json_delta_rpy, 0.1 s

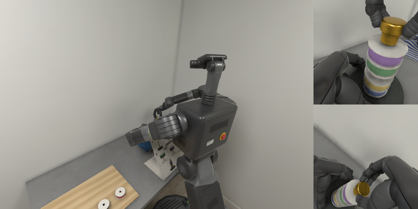R 550 -96 161, 0 0 -100, 95 31 0, 24, tips 16 28 124, 24 66 125, 6 66 125, -10 41 57, -22 41 52. L 553 -75 28, -5 -67 -74, -99 14 -6, 88, tips 15 4 125, 24 -99 126, 7 -99 125, -10 -40 66, -21 -39 59. Base. Camera -401 576 828, 75 -52 -41, -54 -84 6

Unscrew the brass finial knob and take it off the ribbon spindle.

{"right": {"position": {"x": 0.3, "y": 0.2, "z": 0.5}, "rotation": {"roll": 0.0, "pitch": -0.3, "yaw": 2.2}, "grip": 0.09, "thumb": {"thumb_x": -0.2, "thumb_y": -7.3, "thumb_z": 2.2}, "index": {"index_x": 0.6, "index_y": 3.9, "index_z": 1.2}, "middle": {"middle_x": 0.0, "middle_y": 2.8, "middle_z": 1.1}}, "left": {"grip": 0.76, "thumb": {"thumb_x": -0.5, "thumb_y": 1.1, "thumb_z": -0.6}}}
